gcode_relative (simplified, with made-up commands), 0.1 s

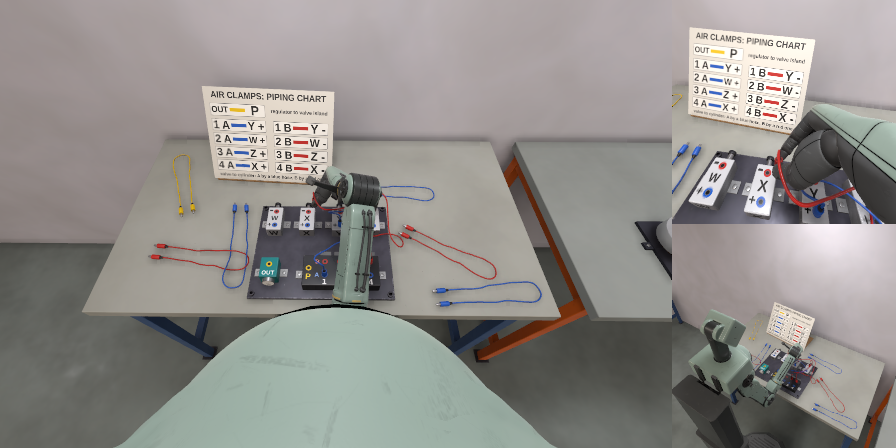R 654 56 124, 5 50 -87, 98 -18 -4, 1, tips 19 41 149, 22 68 151, 8 54 76, -13 52 67. Base. Head 0 56. Camera 101 0 810, 56 0 -83, 0 -100 0

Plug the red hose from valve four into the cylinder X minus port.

G91 G1 X1.2 Y2.0 Z-3.4 A-0.5 B-0.5 C0.0 S0.0
